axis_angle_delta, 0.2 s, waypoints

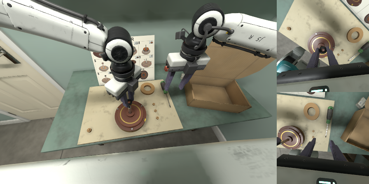R 404 -200 190, 0 0 -100, 0 -100 0, 60. L 360 19 164, 1 0 -100, 76 -65 1, 30. Base. Camera 142 -7 531, 59 -5 -81, -9 -100 0

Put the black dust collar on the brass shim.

right position: 0.0 0.0 0.0
left position: -1.5 0.0 0.0; rotation: -0.02 1.00 -0.04 0.5; gripper: 0.0
base: 0.0 0.0 0.0
